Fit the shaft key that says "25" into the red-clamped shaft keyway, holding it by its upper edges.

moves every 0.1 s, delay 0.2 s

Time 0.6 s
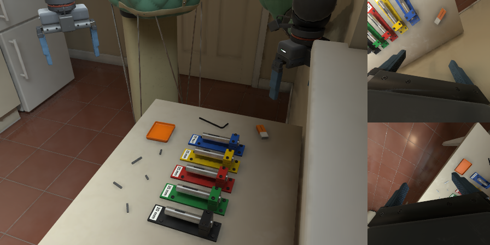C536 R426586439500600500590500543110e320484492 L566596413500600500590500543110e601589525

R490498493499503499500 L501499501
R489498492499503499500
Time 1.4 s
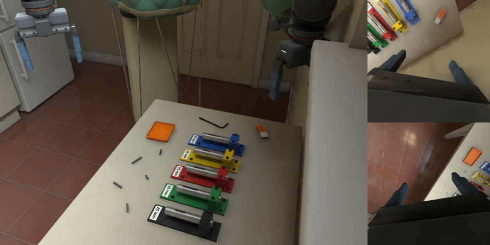C536 R416587430503600496594498533110e313493498 L566597413500600500590500543110e601589525

R480503488499506499500
R480503488499506499500
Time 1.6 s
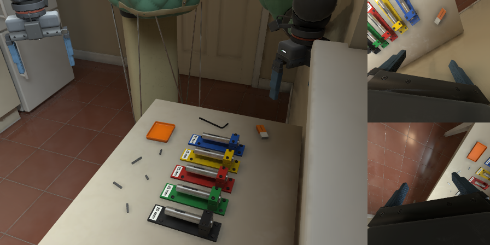C536 R411588425504600496596497529110e310498501 L566597413500600500590500543110e601589525

R480505488499506499500e495517502
R480507488499506499500e494523502
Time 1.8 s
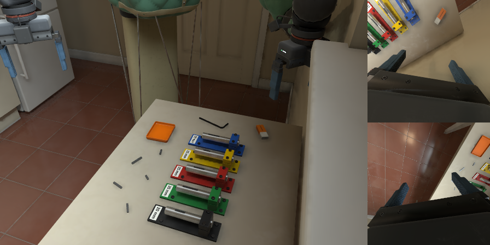C536 R407589423505600495597497525110e309500501 L566597413500600500590500543110e601589525

R481510488499505498500e494529502
R483511488499505498500e495537500
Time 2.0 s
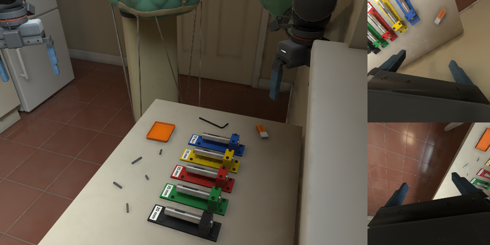C536 R403590420505600495598496521110e307503503 L566597413500600500590500543110e601589525

R485512488500505498500e494547500
R487514489500505498500e497553497
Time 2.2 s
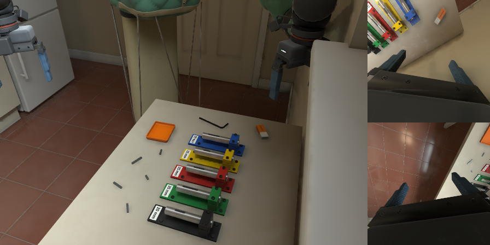C536 R399594415507600494599494516110e306508505 L566597413500600500590500543110e601589525

R490517488501505498500e497562496
R494518487501504498500
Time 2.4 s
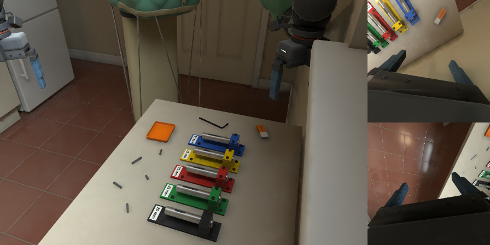C536 R396597412509599494599492512110e305514505 L566597413500600500590500543110e601589525

R496519487501503498500e505565492
R499517487501503499500e507561492
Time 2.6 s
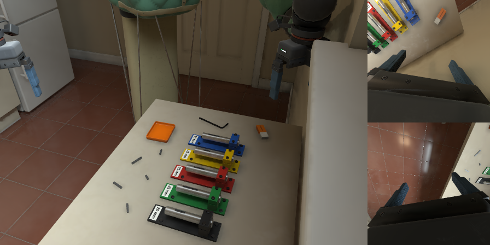C536 R394602409511599495599490508110e305523504 L566597413500600500590500543110e601590525

R503519487501503499500e510558490
R507520487501503498500e513553488
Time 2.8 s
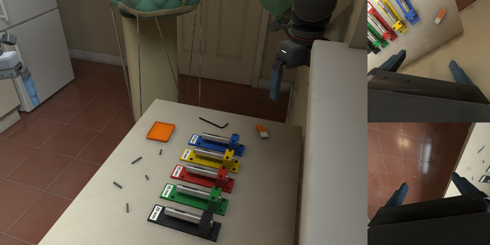C536 R394605406511599495599489507110e305527504 L566597413500600500590500543110e601589525

R510519487e517548484
R513518486501501499500e520546482
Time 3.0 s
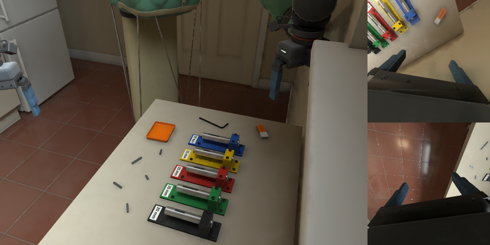C536 R395611402513599497599487503110e307541501 L566597413500600500590500543110e601589525

R516518485502501499500e523545480
R519518485e525539478
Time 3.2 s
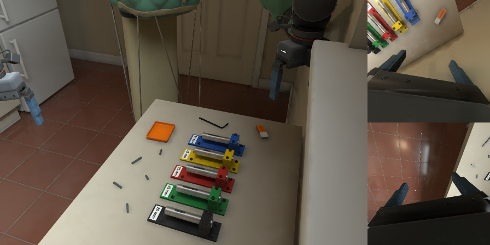C536 R398616399514599498599486503110e310549498 L566597413500600500590500543110e601589525

R522516486501499500500e526535478
R525513486501499500500e528532477
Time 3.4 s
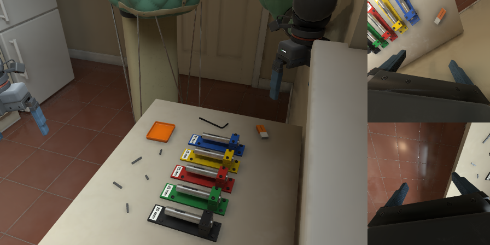C536 R402620395514599499599486502110e315556494 L566597413500600500590500543110e601589525

R527512487501499500500e529528476
R528510487501498500500e531526475
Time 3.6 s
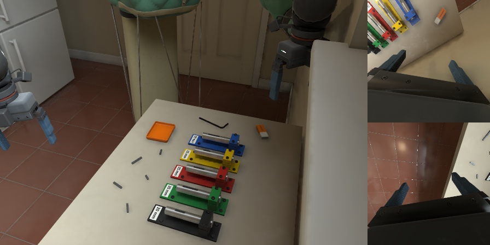C536 R408624391515599501599485503110e320562490 L566597413500600500590500543110e601589525

R530508486501498501500e533525474 L500498502
R532506486500498501500e534521474
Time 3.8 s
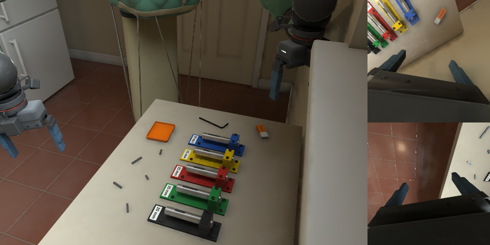C536 R412626389515599502599485503110e322563488 L566597413500600500590500543110e601589525

R533504486500498501500e535517474
R532502487500497502500e535514474
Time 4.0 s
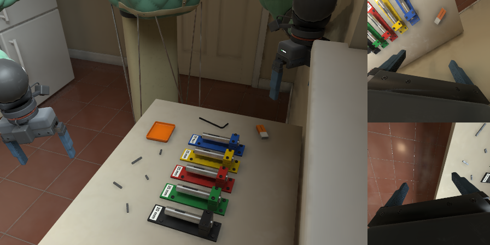C536 R419628386514599503599486505110e328568483 L566597413500600500590500543110e601589525

R532500488500497502500e535512475
R532498488499497502500e535509475
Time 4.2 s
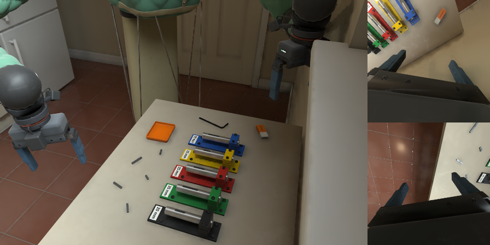C536 R428629381512599504599487508110e337571476 L566597413500600500590500543110e601589525

R531496489499497502500e534507477
R531495489499497502500e535506477
